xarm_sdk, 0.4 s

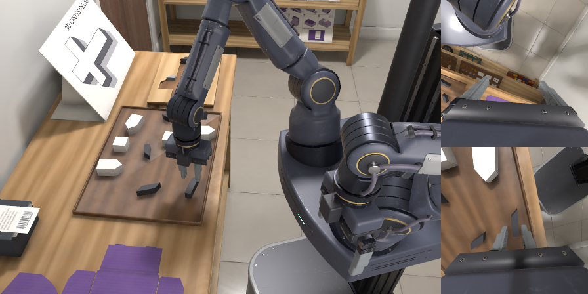R 415 -148 65, 0 0 -100, -84 54 0, 29. L 230 280 296, 0 0 -100, 0 100 0, 110. Base. Camera 534 646 930, -18 -70 -69, -97 26 -1
right.set_servo_cartesian([415.1, -148.0, 64.8, 179.9, 0.0, -122.7])
right.set_gripper_position(226)
left.set_servo_cartesian([230.4, 279.7, 295.9, 179.9, -0.1, 180.0])
left.set_gripper_position(850)
base.move(0.0, 0.0, 0.0)

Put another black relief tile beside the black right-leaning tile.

right.set_servo_cartesian([416.4, -145.3, 54.8, 179.9, -0.2, -123.1])
base.move(0.1, -0.3, 0.0)
